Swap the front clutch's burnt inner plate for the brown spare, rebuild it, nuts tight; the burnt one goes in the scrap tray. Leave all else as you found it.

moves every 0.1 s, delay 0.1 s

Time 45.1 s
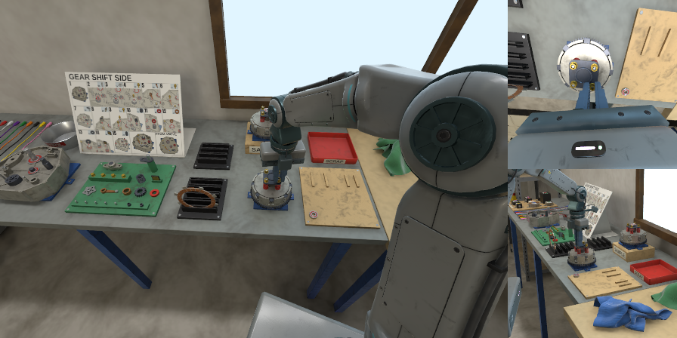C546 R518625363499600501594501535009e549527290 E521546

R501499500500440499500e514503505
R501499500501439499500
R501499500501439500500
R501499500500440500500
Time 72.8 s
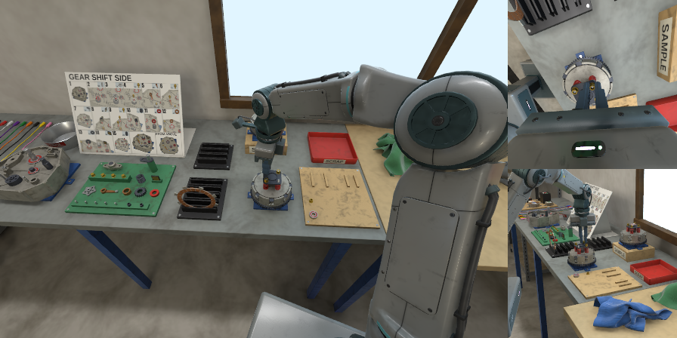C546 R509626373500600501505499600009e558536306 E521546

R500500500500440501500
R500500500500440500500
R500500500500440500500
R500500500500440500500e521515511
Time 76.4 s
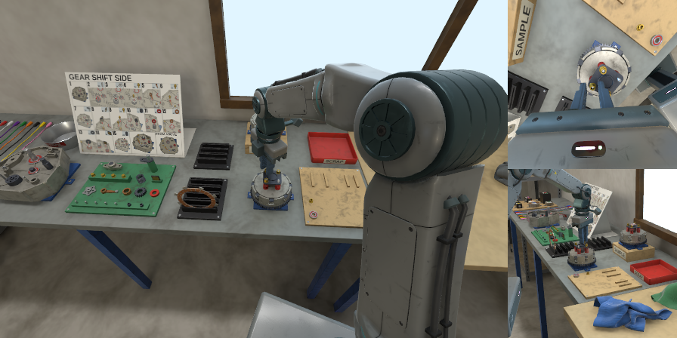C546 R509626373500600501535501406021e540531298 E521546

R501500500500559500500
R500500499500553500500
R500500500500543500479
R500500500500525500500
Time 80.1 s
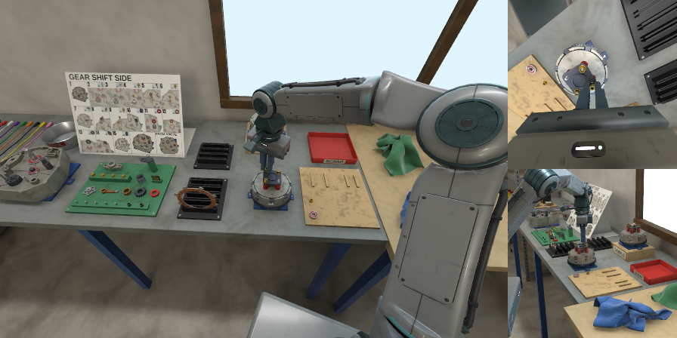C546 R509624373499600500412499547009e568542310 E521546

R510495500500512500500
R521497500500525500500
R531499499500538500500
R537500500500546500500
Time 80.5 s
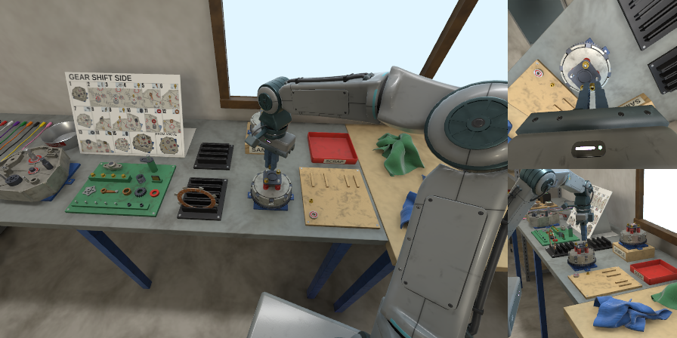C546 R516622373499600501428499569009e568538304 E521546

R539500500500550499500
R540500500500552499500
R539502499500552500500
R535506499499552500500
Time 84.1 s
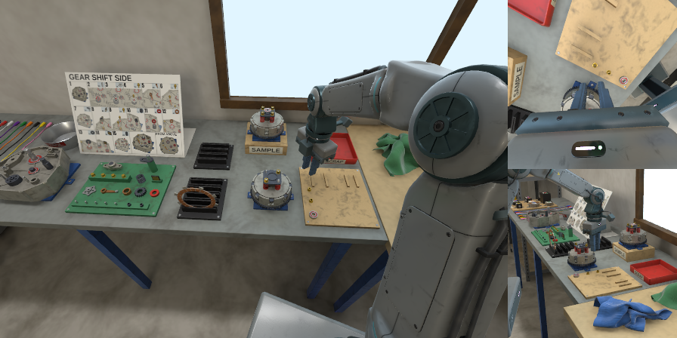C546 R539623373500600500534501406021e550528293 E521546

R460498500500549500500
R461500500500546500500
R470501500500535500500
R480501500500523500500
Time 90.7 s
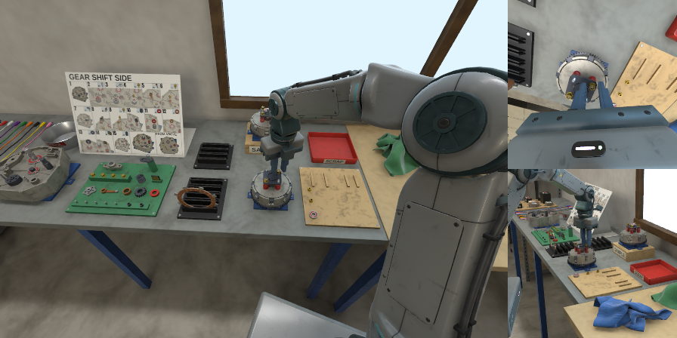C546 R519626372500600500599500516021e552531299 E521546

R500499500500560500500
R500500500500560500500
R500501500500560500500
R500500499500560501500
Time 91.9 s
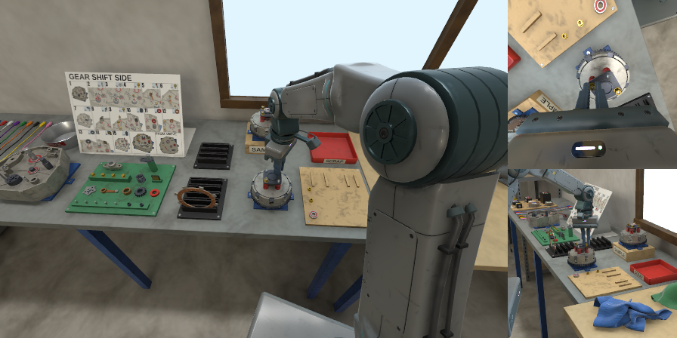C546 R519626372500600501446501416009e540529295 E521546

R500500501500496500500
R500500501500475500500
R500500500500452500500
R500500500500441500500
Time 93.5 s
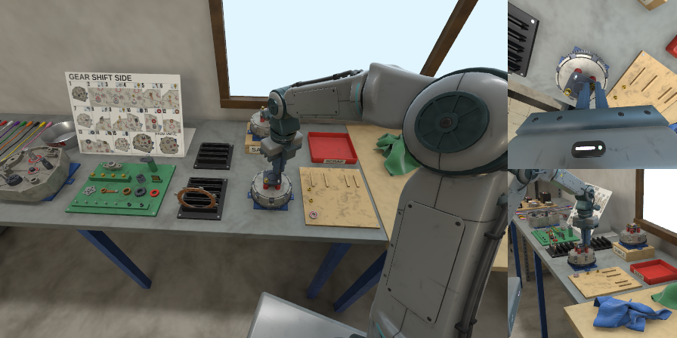C546 R519626372500600501571500570009e557533301 E521546

R501500500501440500500
R501500500500440500500
R501500500500440499500
R500500500500440500500
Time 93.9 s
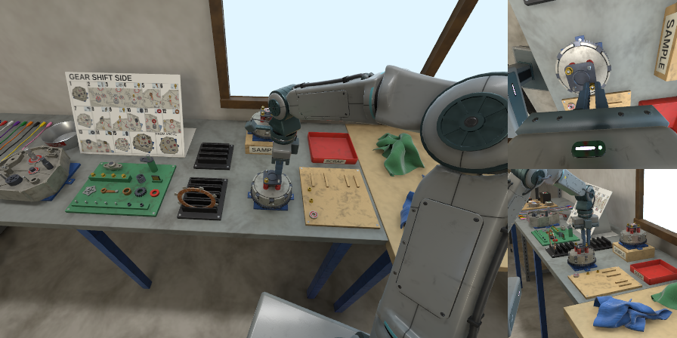C546 R519626372499600501490499599009e565536304 E521546

R500500500500440500500e521513510
R500500500501440500500
R500500500501441500500
R500500500500447500500
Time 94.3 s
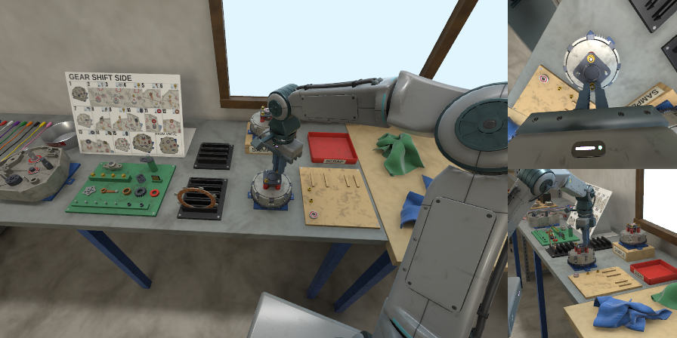C546 R519626372500600501416499554009e574542308 E521546

R500500500500456500500
R500500500500474500500
hold
hold
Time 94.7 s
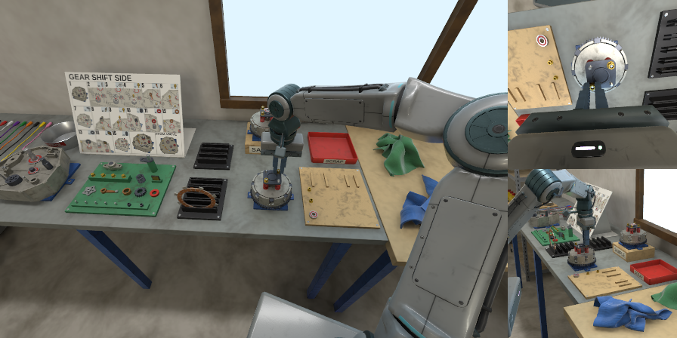C546 R519626372500600501400500505009e577545310 E521546

hold
R500500500500500500512
hold
hold
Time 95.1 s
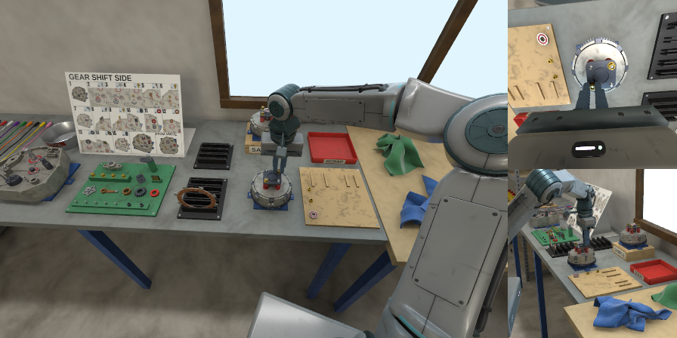C546 R519626372500600501400500505021e577545310 E521546

hold
R500500500500513500500
R500501500500537500500e491491494
R500500500500554500500
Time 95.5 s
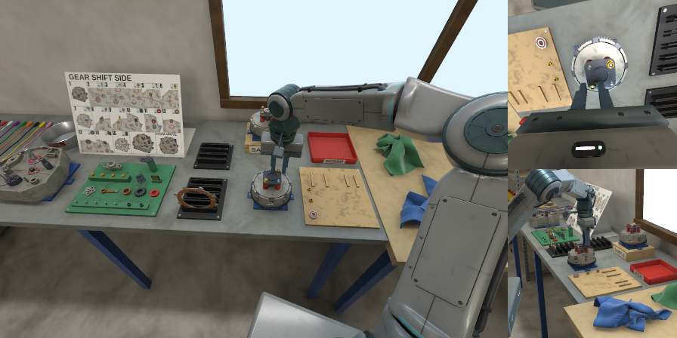C546 R519626372500600501404500529021e575543309 E521546

R501500500500560500500
R500499500500560500500
R500499500500560501500
R500500500500560501500
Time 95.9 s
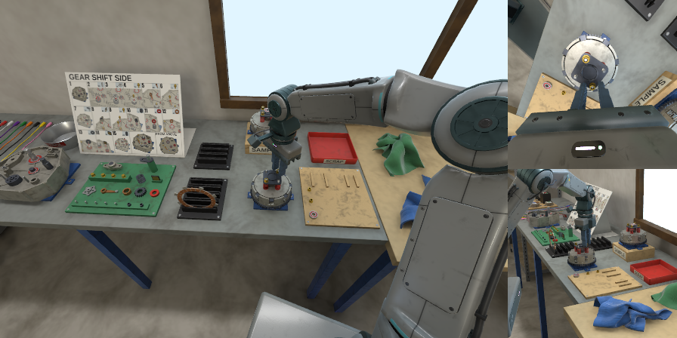C546 R519626372499600501463499593021e567537304 E521546

R501500499500560500500
R500500500500560500500e484493494
R500499500500560500500
R500500500499560500500
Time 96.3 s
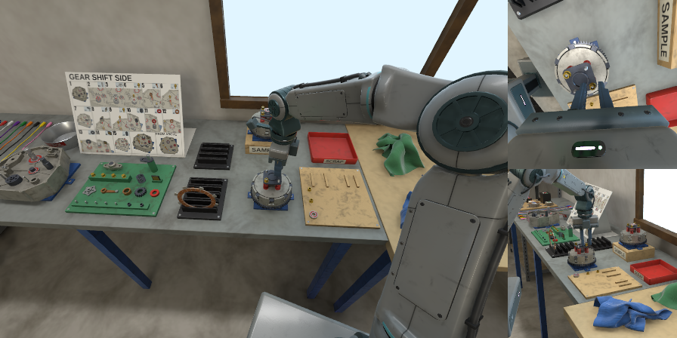C546 R519626372500600501549499587021e559533301 E521546

R500500500499560500500
R500500500500560500500
R500499500500560500500
R500499499500560501500
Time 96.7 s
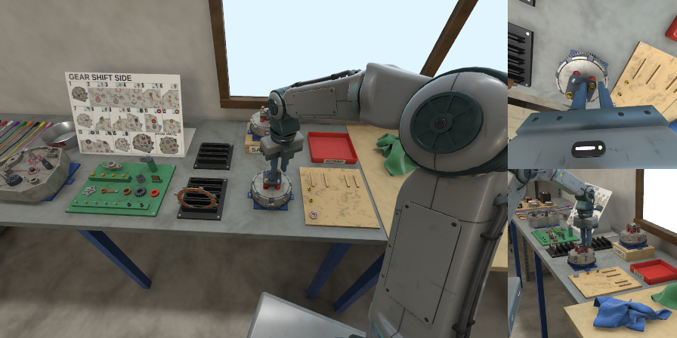C546 R519626372500600501599500517021e552531299 E521546

R500500500500560501500
R500500500500560500500
R500500500500560500500
R500500500500560500500e492499498
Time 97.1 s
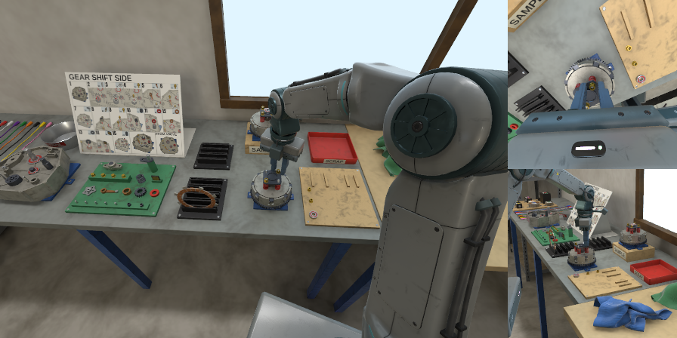C546 R519626372499600501575501433021e547530297 E521546

R501500500500560500500
R501500500500560501500
R499500500500560501500
R500500500499556500500
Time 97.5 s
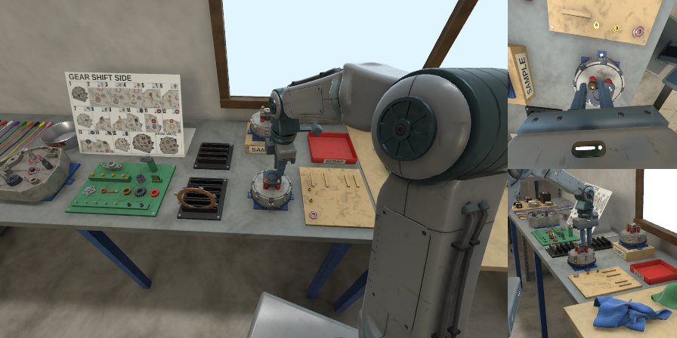C546 R519626372499600501495501400021e543529296 E521546

R500500500499549500500
R500500500500535500479
R500500500500517500500
hold
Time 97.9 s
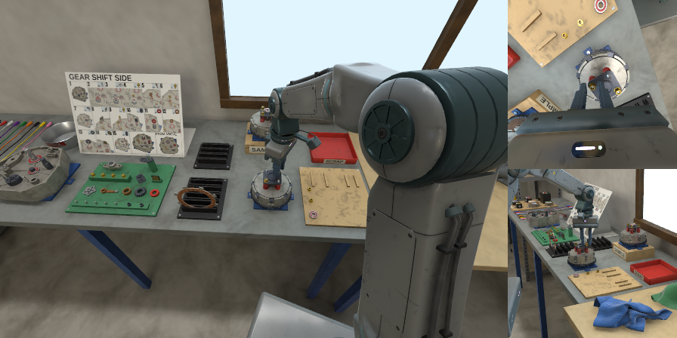C546 R519626372499600501446500416009e540529295 E521546

hold
R501500500501486500500
R501500500501462500500
R501500500500446500500
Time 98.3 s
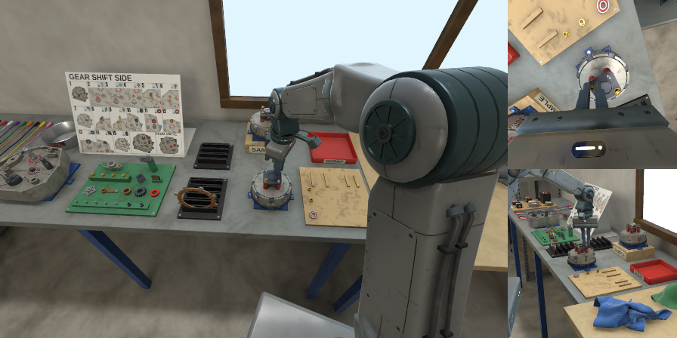C546 R519626372499600501468501405009e541529295 E521546

R500500500500441499500
R500500500500440499500
R500500500500440500500
R500500500500440500500e515502504
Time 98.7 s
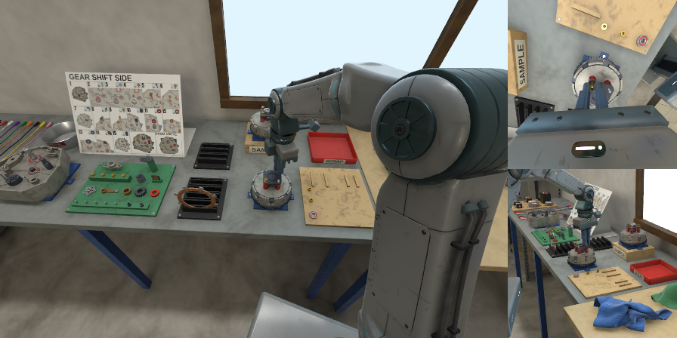C546 R519626372500600501553501415009e545530297 E521546

R500500500500440500500
R501500500500440500500
R501500500500440500500
R500500500500440500500
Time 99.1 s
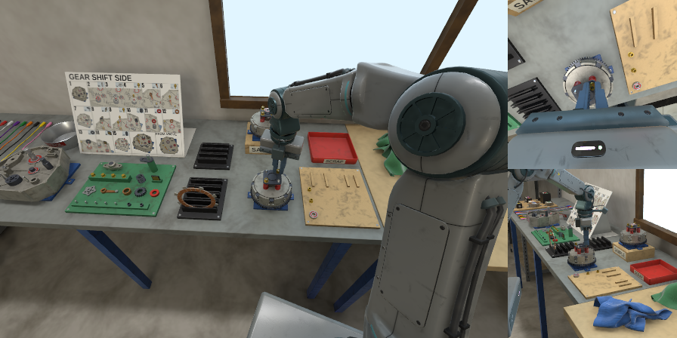C546 R519626372500600500599500489009e551531298 E521546

R500500500501440500500
R500500500501440500500
R500500500500440500500
R500500500500440500500e518507507
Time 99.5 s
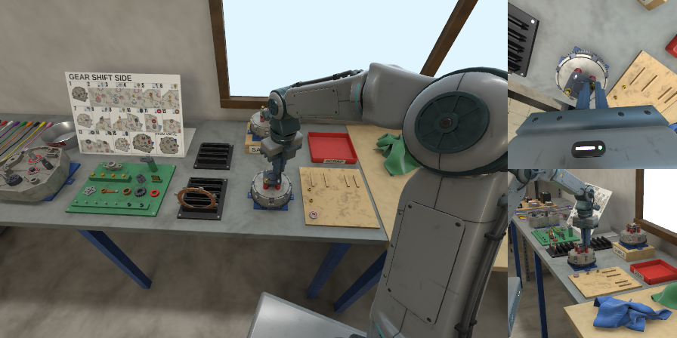C546 R519626372500600501571500570009e556532300 E521546

R500500500500440500500
R500500500500440500500
R500501500501440500500
R500501500501439500500
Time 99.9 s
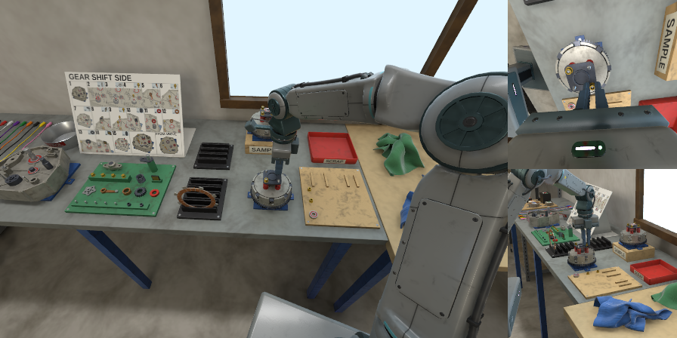C546 R519626372500600501490499599009e564536303 E521546

R500501500500439500500e521512509
R500501500500440500500
R500500500500440500500
R500500500501444500500
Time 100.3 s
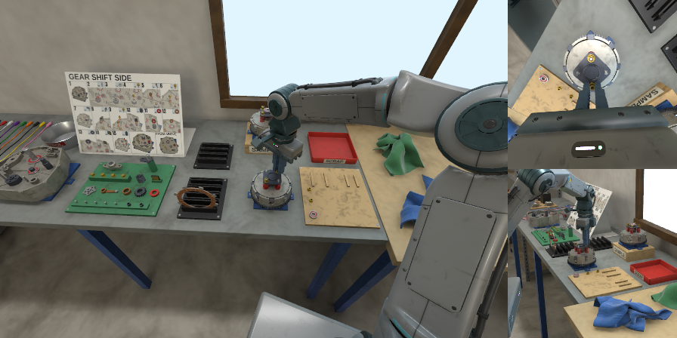C546 R519626372500600501416499554009e572541307 E521546

R500500500501451500500
R500500500500465500500e513512508
R500500500500484500500
R500500500500496500500
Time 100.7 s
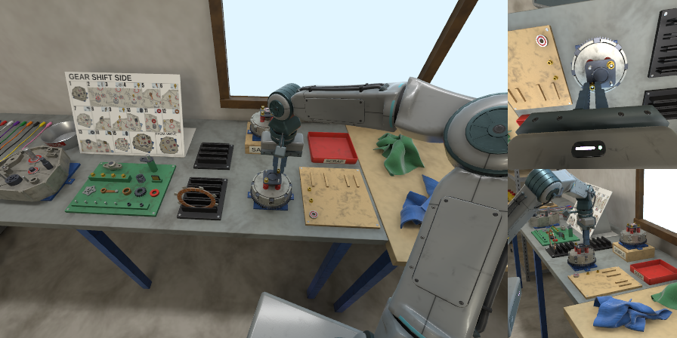C546 R519626372499600501400499505009e578545310 E521546

hold
hold
R500500500500500500512
hold
hold
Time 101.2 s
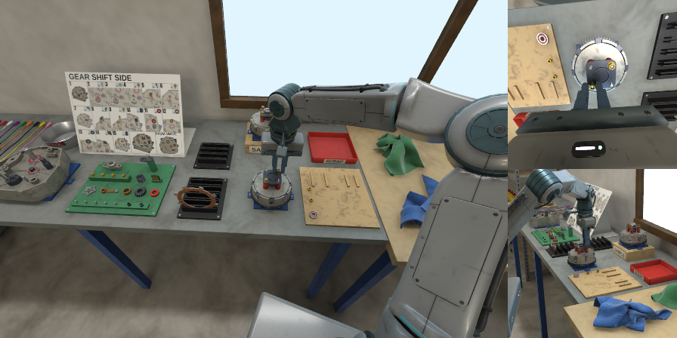C546 R519626372500600501400499505021e578545310 E521546

hold
R500500500500514500500
R500500500500537500500
R500500499500554500500
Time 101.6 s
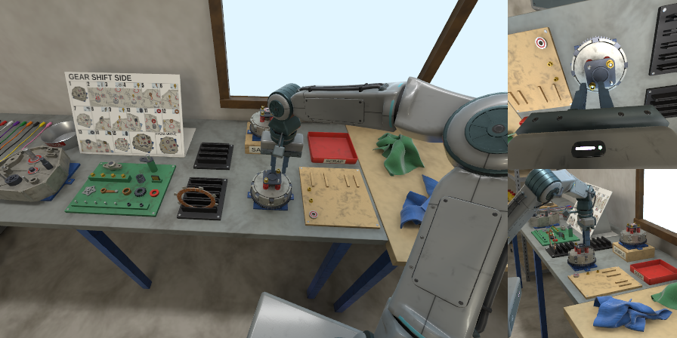C546 R519626372500600501404499529021e575543308 E521546

R501500499500559500500
R501500500500560500500
R500500500500560500500e483489492
R500500500500560500500
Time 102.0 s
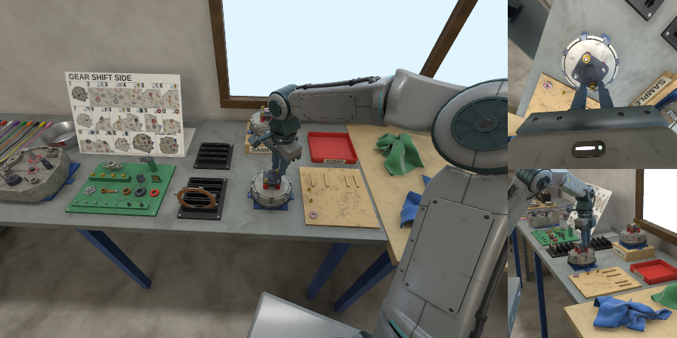C546 R519626372500600501462499593021e567537304 E521546

R500500500500560501500
R500499500500560501500
R500499500499560500500
R500500500499560500500
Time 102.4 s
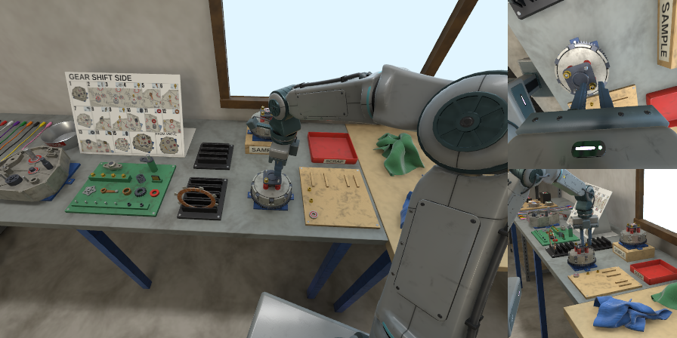C546 R519626372500600501549500587021e559533301 E521546

R500500500500560500500
R500500500500560500500
R500500500500560500500
R500500500500560500500e490497497
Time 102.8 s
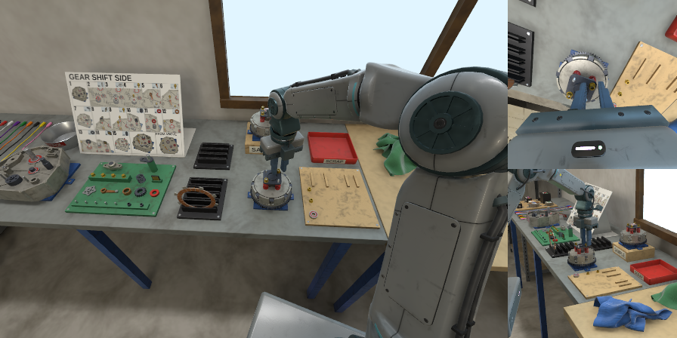C546 R519626372500600501599500517021e552531299 E521546

R500499500500560500500
R501500500500560501500
R500500500500560501500
R500500500499560500500
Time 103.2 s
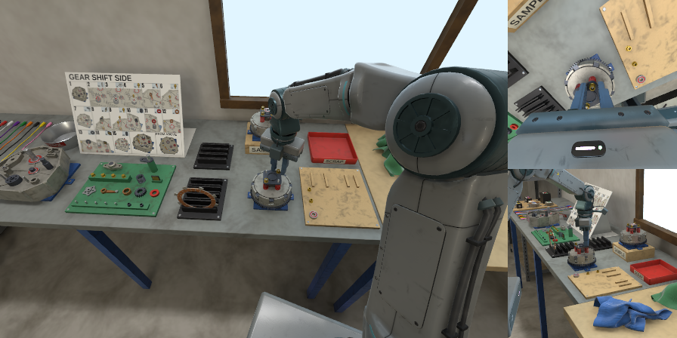C546 R519626372499600501575501433021e547530297 E521546

R500500500499560500500
R500500500500560500500
R500499499500560500500
R500500500500556500500
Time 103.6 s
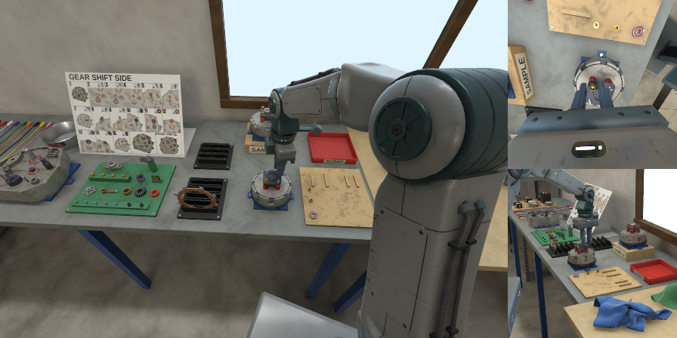C546 R519626372499600501495501400021e542530296 E521546

R500500500500549500500
R500500500500535500479
R500500500500517500500
hold
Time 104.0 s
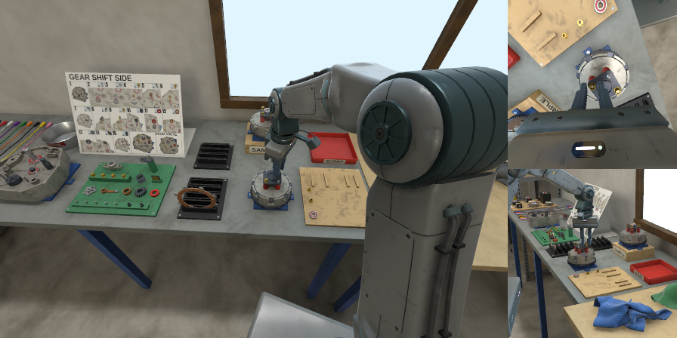C546 R519626372499600501446500416009e539529295 E521546

hold
R500500500500486500500
R500500500500462500500
R500500500501446500500
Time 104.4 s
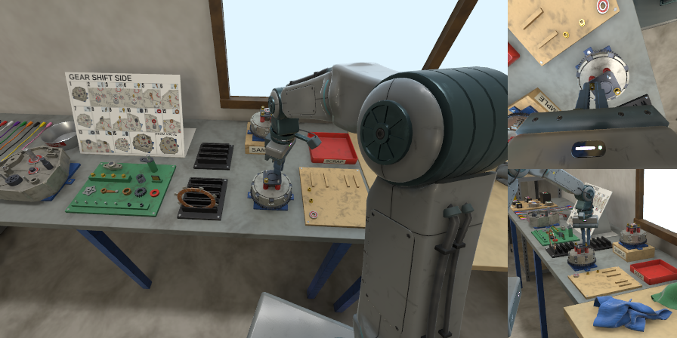C546 R519626372500600501468501405009e540529295 E521546

R500500500501441500500e514501503
R500500500500440500500
R500500500500440500500
R500500500500440500500
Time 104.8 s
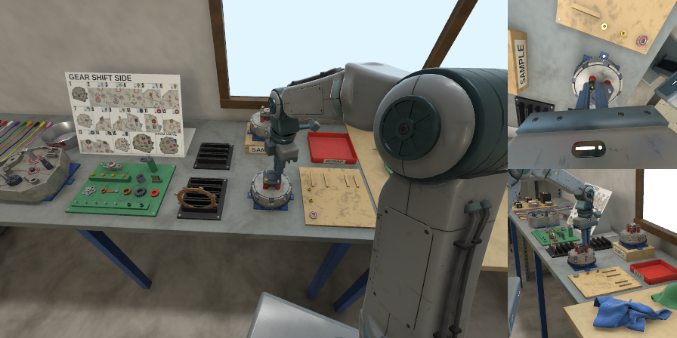C546 R519626372499600501553501415009e546530297 E521546

R501500500500440500500
R501500500501440500500
R500500500501440500500
R500500500500440499500
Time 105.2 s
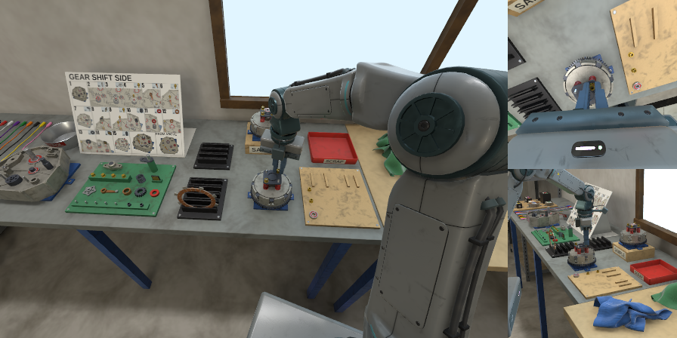C546 R519626372499600501599501488009e550531298 E521546

R500500500500440499500e515505506
R500500500500440500500
R500500500500440500500
R500500500501440500500
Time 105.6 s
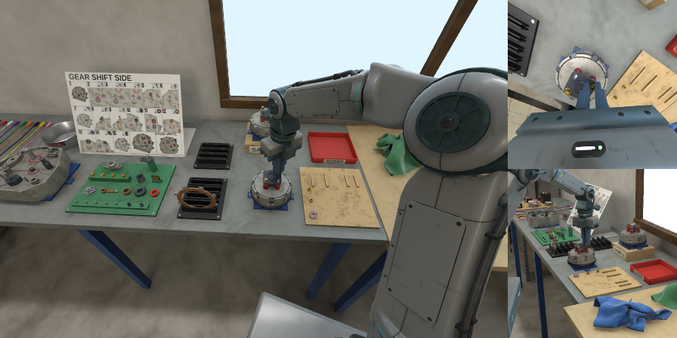C546 R519626372500600500571500570009e557533300 E521546

R500500500501440500500
R501500500500439500500
R501500500500440500500e520509508
R501500500500440500500
